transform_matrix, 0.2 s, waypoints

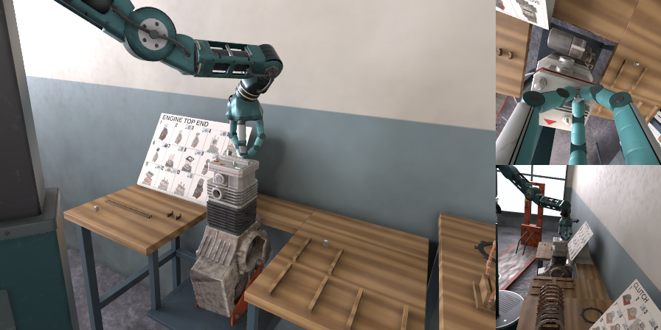R 146 -545 247, 0 -9 -100, -93 -37 3, 7, tips 0 -12 152, 10 6 151, -10 6 151. Base. Camera -575 -157 485, 83 -46 -32, -47 -88 4
matrix: 0.366 -0.930 0.003 0.146 -0.927 -0.365 -0.091 -0.545 0.086 0.030 -0.996 0.247; gripper: 0.007; thumb: 0.000 -0.012 0.152; index: 0.010 0.006 0.151; middle: -0.010 0.006 0.151
base: 0.000 0.000 0.000

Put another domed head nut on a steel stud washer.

matrix: -0.128 -0.992 -0.004 0.147 -0.991 0.128 -0.026 -0.545 0.027 0.001 -1.000 0.247; gripper: 0.000; thumb: 0.000 -0.003 0.148; index: -0.001 -0.003 0.144; middle: 0.001 -0.003 0.145
